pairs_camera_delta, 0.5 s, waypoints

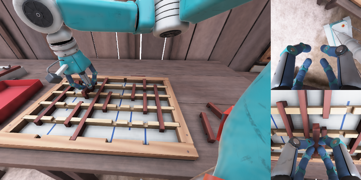R -172 -20 362, 7 67 74, -66 -53 54, 13, tips 0 -13 122, 14 0 123, 0 14 123, -13 0 123. L -435 80 -21, 1 79 61, 39 -56 73, 31, tips 0 22 123, 22 0 123, 0 -22 123, -22 0 123. Base. Head -43 38. Camera 277, 0 -79 -61

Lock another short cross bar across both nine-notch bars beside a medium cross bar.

R: position x=-67 y=+24 z=-15 rotation rx=+0.4 ry=-1.1 rz=+0.0 grip=-13 thumb thumb_x=+0 thumb_y=+20 thumb_z=-13 index index_x=-33 index_y=+1 index_z=-27 middle middle_x=+0 middle_y=-34 middle_z=-29 ring ring_x=+35 ring_y=+1 ring_z=-31 | L: position x=+0 y=+0 z=+0 rotation rx=+0.0 ry=+0.0 rz=+0.0 grip=+1 thumb thumb_x=+0 thumb_y=+1 thumb_z=-1 index index_x=+0 index_y=+0 index_z=+0 middle middle_x=+0 middle_y=+0 middle_z=+0 ring ring_x=+0 ring_y=+0 ring_z=+0 | base forward=+0 left=+0 turn_left=+0.0
